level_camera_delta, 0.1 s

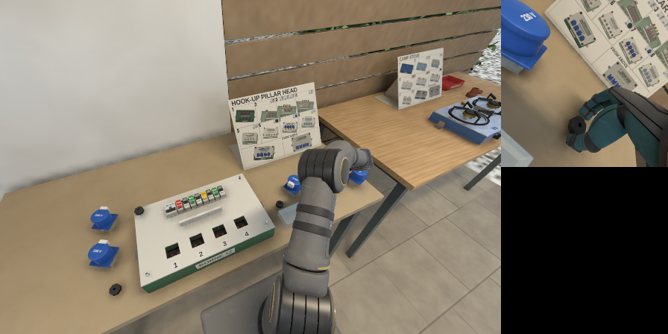R 293 643 587, 0 100 0, -45 0 90, 36, tips 13 15 104, 18 64 105, 3 64 105. Base. Camera 663, 0 70 71, 100 0 0

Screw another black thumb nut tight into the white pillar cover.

R500506500500500500493t500503500i500497500m500495500 B500500500
